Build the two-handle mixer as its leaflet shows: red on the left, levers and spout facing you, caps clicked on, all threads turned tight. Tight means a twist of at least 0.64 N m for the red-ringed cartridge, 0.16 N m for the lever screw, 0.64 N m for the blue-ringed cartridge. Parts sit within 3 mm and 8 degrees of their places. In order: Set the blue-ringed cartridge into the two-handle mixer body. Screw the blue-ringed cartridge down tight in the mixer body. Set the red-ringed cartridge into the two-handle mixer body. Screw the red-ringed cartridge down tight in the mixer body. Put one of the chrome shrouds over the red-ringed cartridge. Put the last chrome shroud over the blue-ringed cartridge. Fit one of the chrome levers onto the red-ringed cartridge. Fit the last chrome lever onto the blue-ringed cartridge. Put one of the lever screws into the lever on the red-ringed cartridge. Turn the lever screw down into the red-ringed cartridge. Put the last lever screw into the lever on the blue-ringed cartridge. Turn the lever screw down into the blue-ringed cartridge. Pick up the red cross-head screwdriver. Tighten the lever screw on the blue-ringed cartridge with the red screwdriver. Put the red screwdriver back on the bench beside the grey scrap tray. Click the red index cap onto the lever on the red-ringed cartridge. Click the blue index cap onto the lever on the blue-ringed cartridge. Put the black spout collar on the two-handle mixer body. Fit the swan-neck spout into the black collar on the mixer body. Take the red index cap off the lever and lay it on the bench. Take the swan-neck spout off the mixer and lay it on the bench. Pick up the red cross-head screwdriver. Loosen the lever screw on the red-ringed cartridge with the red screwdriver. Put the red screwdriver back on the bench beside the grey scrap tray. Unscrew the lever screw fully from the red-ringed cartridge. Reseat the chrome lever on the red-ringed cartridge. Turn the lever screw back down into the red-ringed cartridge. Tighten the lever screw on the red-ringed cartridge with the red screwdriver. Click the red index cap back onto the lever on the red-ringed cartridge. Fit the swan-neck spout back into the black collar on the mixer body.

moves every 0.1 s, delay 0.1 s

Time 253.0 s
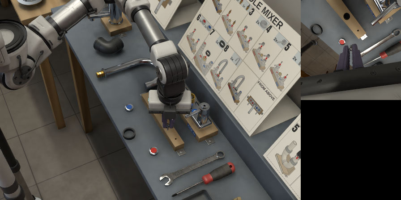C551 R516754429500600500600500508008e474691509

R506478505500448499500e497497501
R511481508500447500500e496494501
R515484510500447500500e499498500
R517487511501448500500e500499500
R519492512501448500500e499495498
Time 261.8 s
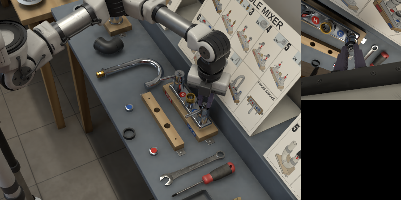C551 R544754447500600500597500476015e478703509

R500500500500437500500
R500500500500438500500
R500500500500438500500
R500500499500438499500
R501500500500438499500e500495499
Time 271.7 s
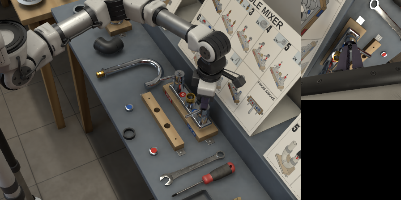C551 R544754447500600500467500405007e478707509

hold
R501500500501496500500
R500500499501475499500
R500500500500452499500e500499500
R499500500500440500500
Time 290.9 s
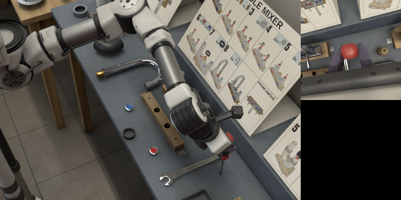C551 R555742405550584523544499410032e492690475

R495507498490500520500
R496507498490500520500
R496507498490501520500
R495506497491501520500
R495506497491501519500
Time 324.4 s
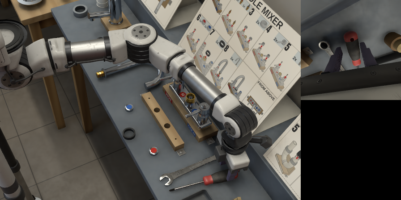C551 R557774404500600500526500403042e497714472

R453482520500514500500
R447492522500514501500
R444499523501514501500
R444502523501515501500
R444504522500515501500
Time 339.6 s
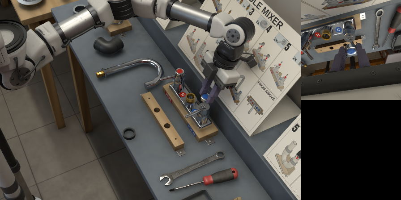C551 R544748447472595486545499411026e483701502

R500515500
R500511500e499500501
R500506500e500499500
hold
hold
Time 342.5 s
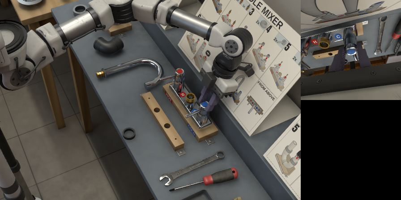C551 R544756447473595485545499411035e483704503

hold
R500499500
R500493500
R497484500500502500518
R484476498501506500500
R469475495501511499500e486477512
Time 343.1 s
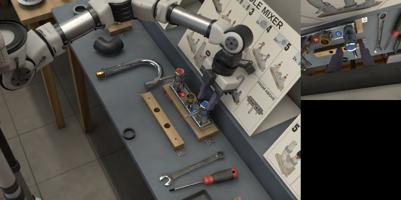C551 R543752447472595486543499410038e483703503

R454491493501513499500e479476519
R445511492500514500500e478489523
R442526492500515501500e481504523
R444530493500515501500e484511521
R445532492500515501500e487512517
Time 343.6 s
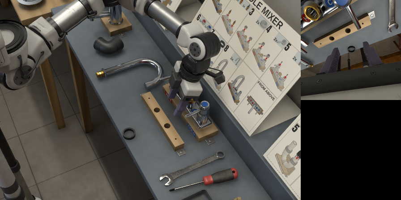C551 R518753444471596494520500402056e473696512

R446533492500514501500e489513514
R452530493500513501500e493512509
R460525494500511502500
R472520497499508501500
R484516498499505501500
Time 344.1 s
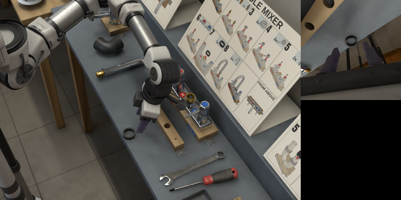C551 R494768440469595501497500400056e468702519

R493510500
hold
hold
hold
R497513500
R493526501
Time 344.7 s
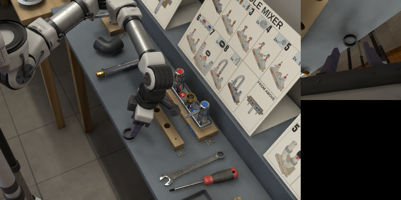C551 R491771440469595501495499400056e468704520

R491529502
R493523502
R496513500
hold
hold
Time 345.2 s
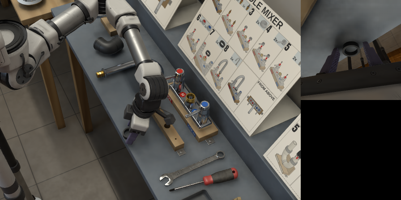C551 R488783440469595501495499400056e468710521

R500501500501500500460
R500501500501500500460
R500501500500500500460
hold
hold
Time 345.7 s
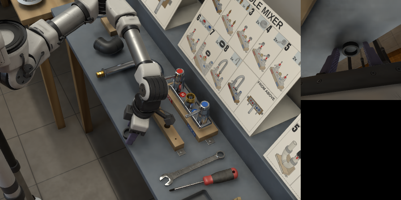C551 R488783440469595501495499400050e468710520

R500501502501500500460
R500501501501500500490
R500501501500500500490
R500501500500500500490
hold
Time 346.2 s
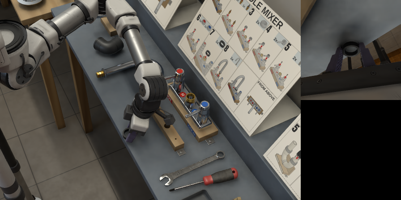C551 R488783440469595501494499400038e468710521

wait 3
R501494500500499500500
R504485502500498500500
R517476509500494499500
R531472516500490499500
R542471521500487499500
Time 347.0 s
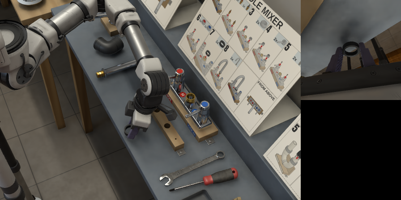C551 R490777442470595500498500400038e466707521

R547472523500485500500
R548472524500485500500
R549473524500485500500
R549474523500486500500
R547475522500486500500e509487489
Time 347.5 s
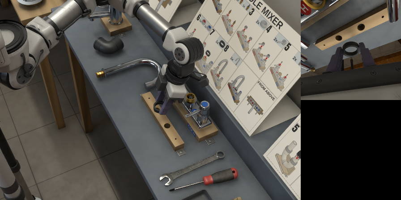C551 R514763454471595492524500403038e466702521

R542478521500487499500e511489488
R535482518500489500500
R524491512500493500500
R514499506501496500500
R506503503
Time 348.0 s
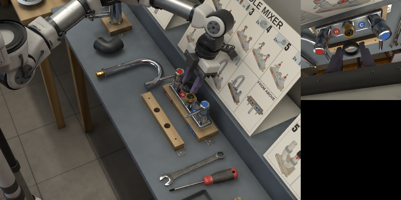C551 R534753463472595486544499410038e471698515

R502502501500499500500
hold
hold
R501513499
R501526500
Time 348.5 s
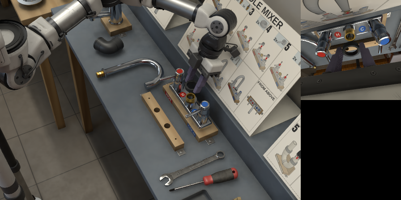C551 R536753464472595486545500411038e472698515

R501528500
R501521500500500499500
R500516500
R500513500
R500509500
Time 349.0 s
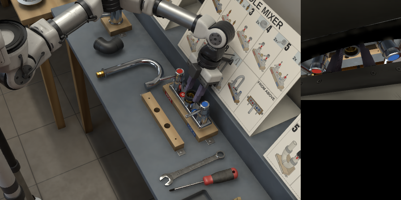C551 R536764464473595486545500411038e472704516

hold
hold
R500500500500500500514
hold
hold
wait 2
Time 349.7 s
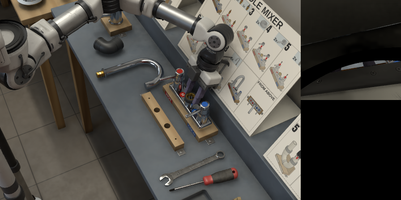C551 R536767464473595486545500411045e472705516

hold
R500499500
R497493498
R492483496500500501500
R483466493499500502500
R475452492498500503488
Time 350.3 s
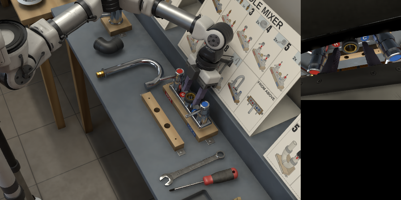C551 R534762463472595486545500411052e470702517

R464448500498500504500e478472512
R457454512498500505500
R453472529498499505500
R453492543497499505500
R457509551497500505500e451501528
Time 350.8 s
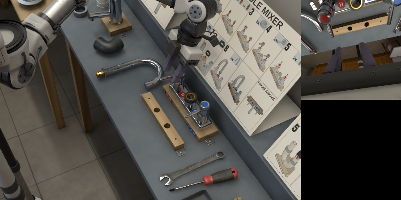C551 R516741467467593483546500411040e458692524

R461518554497500506500e452496522
R464523555498500506500e456501518
R465526554498500505500e459507516
R465530552498500505500e460502512
R465531548498499504500e464501509
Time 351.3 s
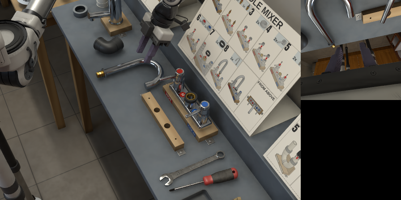C551 R496750494460589479546500411040e434694536

R467532539498499504500e469508508
R471531528499500503500
R479527513499500503500
R487520502
R494511498
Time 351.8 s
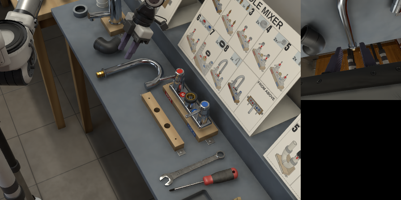C551 R481766512454585475547500412040e419698540

hold
hold
hold
R502511501
R503522501
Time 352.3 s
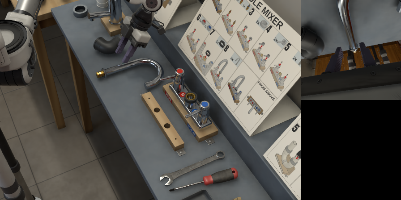C551 R479769512454585475547500412040e418700541

R501525500
R497521498
R494518496
R492516496
R495510498
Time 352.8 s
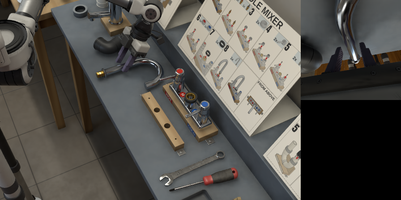C551 R478780511454585475547500412040e419706541

hold
R500500500
R500500500500500500460
hold
hold
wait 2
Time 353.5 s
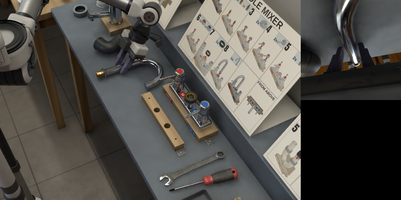C551 R477782510454585475547500412028e418707542

hold
hold
hold
R492484496501498500500
R485469492503494501500
R485467491507483501500e480470496
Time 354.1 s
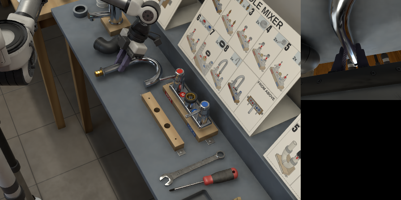C551 R475778509454585475549501413022e417706542

R490476492511472503500
R494481494512466504500
R496481494512465504500
R497480494511464504500
R498480493510464505500e482487495
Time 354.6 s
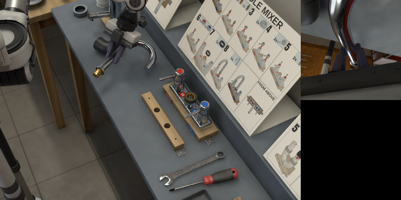C551 R471766506463588470585519451022e407691539

R500481493509465505500e481501499
R501481493508465506500e483502499
R503481493508464507500e485499498
R505481492507464507500e488496497
R507481492506464507500e490498498
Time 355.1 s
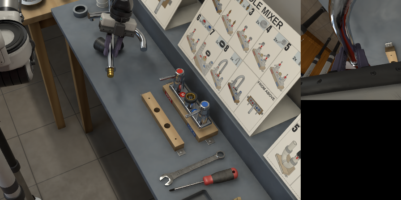C551 R471756502475590464593532516022e398688537

R508481493505464508500e492498498
R510483493504464509500e496503500
R512484493503464509500e497500499
R513484493502464509500e498501500
R514484493501464510500e500497499
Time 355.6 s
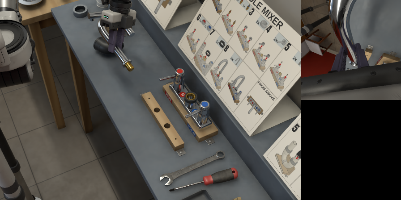C551 R477747498487590457558542570022e394688537

R515485493500465511500e501501501
R517487493499465511500e503496499
R517488493499465511500e504499500
R518488493498465512500e505498500
R518489494496465513500e506502502
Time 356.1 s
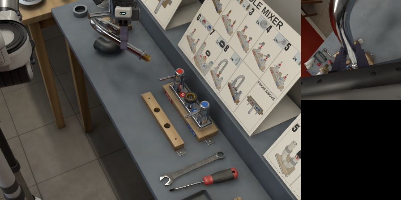C551 R485740494500588452496548587022e395687536

R519489494496465513500e506495499
R519489494495466513500e506495499
R518489493494466514500e506496499
R518489494493466514500e506500501
R519490494492466515500e506499501
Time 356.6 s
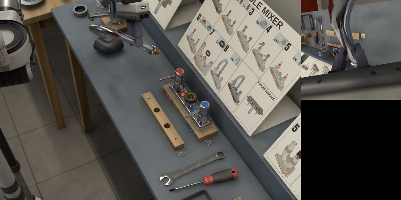C551 R495735491511584446436547560022e398686536

R519490494490467515500e507501501
R518490494490468515500e507499500
R518489494489468515500e507501501
R519488494488468516500e507500501
R519489494487469516500e508502501
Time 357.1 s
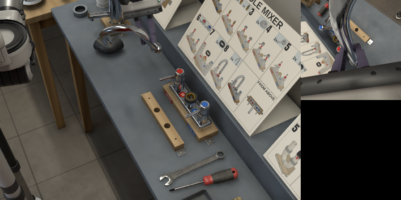C551 R505729487524577441404528497022e402685537

R518491495487470516500e506502501
R515494495487474515500
R512497496489479512500e504499500
R507499498493488507500e502502501
R502500500497495503500e500503501
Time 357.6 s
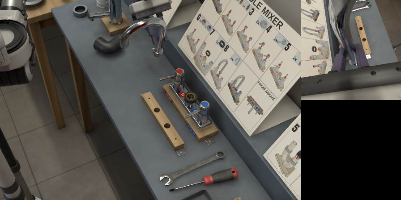C551 R513727485531572438410502456022e404685537

hold
R499499500
hold
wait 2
R499499499
hold
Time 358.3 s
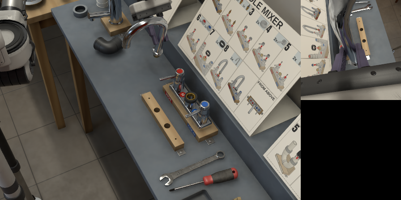C551 R513727485532572438411500455022e404685537

hold
hold
R515497486494500497500
R530495471489500495500
R537495464487500494500
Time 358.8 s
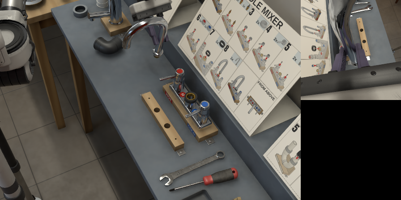C551 R516726481533568435411500455022e410688538

R537495465487500493500
R535498467488500493500
R532503471490500495500
R524516480494500497500
R516527489497499498500
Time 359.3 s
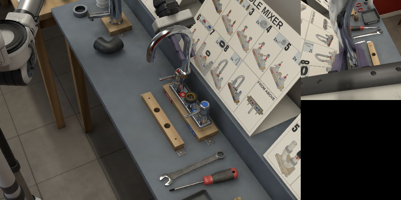C551 R533725466538551423411500455022e424697539

R507531496
R502528499
R500523500
R500518500e502513501
R500515501
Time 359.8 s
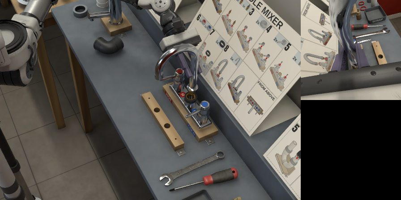C551 R537739462540549422411501455022e428705540

R500512500
R500508501
R501504501500500500500
hold
hold
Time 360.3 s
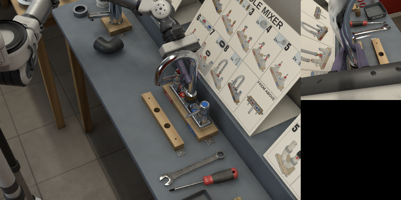C551 R537745462539549422411500455022e428709540

R501503501
R501507501
R501510501
R501509500
R501508501
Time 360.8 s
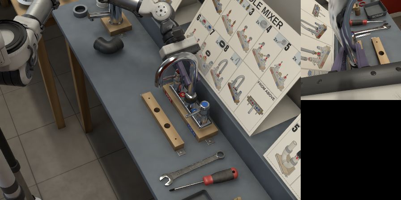C551 R537747462539549422411499455022e429711540

R500507501
R501509501
R501510501
R501510501
hold
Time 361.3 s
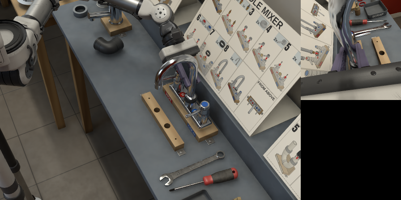C551 R537748462540548421411500455022e429712540

hold
R501507502
R501504502
R501500502
R501497502
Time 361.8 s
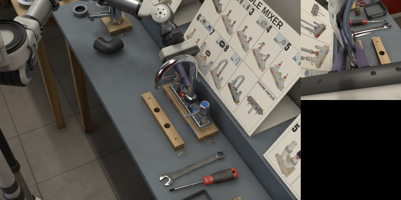C551 R537748462540547421411500455022e428713540

R501496502
hold
hold
R501498501
R500500500500500500518
hold
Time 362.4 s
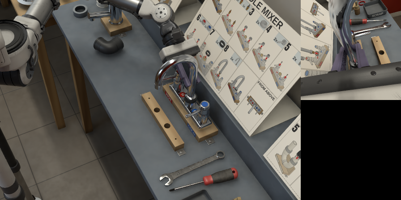C551 R537748462539549422411500455022e429711540

hold
R500501500
R499500502
R495495509
R490488518
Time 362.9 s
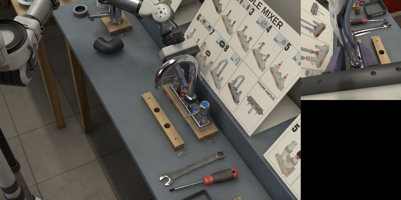C551 R536748463539549422411500455040e429711540

R487483522
R485480522
R483476520
R480471519
R479468518
